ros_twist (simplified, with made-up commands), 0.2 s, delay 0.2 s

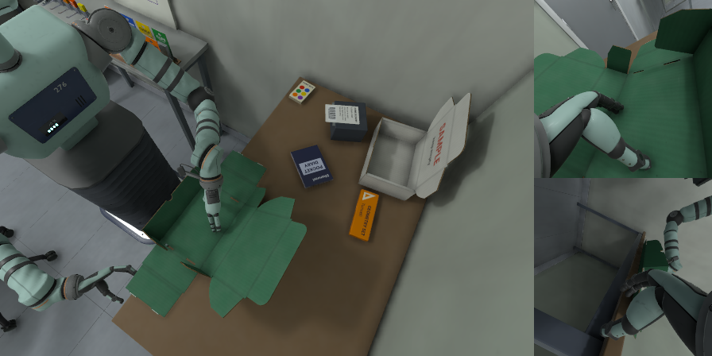R 451 -281 750, 93 8 -37, -4 99 10, 60, tips 12 3 105, 18 76 105, 3 76 105. L 541 17 794, -6 -12 -99, -74 68 -4, 81, tips 13 8 103, 18 -86 105, 4 -88 105. Base. Camera 806 -107 1574, -22 37 -90, 85 53 1

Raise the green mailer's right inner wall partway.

right_twist: {linear: {x: 0.000, y: -0.001, z: 0.003}, angular: {x: 0.00, y: 0.00, z: 0.00}}
right_gripper: {position: 0.060}
right_thumb: {thumb_x: 0.000, thumb_y: 0.000, thumb_z: 0.000}
right_index: {index_x: 0.000, index_y: 0.000, index_z: 0.000}
right_middle: {middle_x: 0.000, middle_y: 0.000, middle_z: 0.000}
left_twist: {linear: {x: 0.000, y: 0.000, z: 0.000}, angular: {x: 0.00, y: 0.00, z: 0.00}}
left_gripper: {position: 0.068}
left_thumb: {thumb_x: -0.008, thumb_y: -0.004, thumb_z: 0.000}
left_index: {index_x: 0.000, index_y: 0.000, index_z: 0.000}
left_middle: {middle_x: 0.000, middle_y: 0.000, middle_z: 0.000}
cmd_vel: {linear: {x: 0.000, y: 0.000}, angular: {z: 0.00}}
